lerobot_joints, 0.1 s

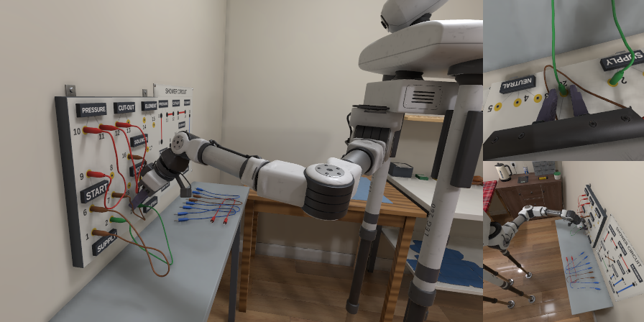R joints -59 81 85 98 -60 -62 -35, 898 79 940, 64 -8 -77, 13 99 1, 26. Torso joints 651. Base. Camera 615 773 1247, 0 -97 -24, -100 -1 6
{"j1.pos": -59.4, "j2.pos": 81.0, "j3.pos": 85.0, "j4.pos": 98.2, "j5.pos": -59.8, "j6.pos": -62.2, "j7.pos": -34.6, "grip.pos": 23, "t1.pos": 650.7, "forward.pos": 0.0, "left.pos": 0.0, "turn_left.pos": 0.0}

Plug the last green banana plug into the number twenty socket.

{"j1.pos": -59.4, "j2.pos": 81.1, "j3.pos": 85.0, "j4.pos": 98.1, "j5.pos": -60.0, "j6.pos": -62.4, "j7.pos": -34.6, "grip.pos": 25, "t1.pos": 650.7, "forward.pos": 0.0, "left.pos": 0.0, "turn_left.pos": 0.0}
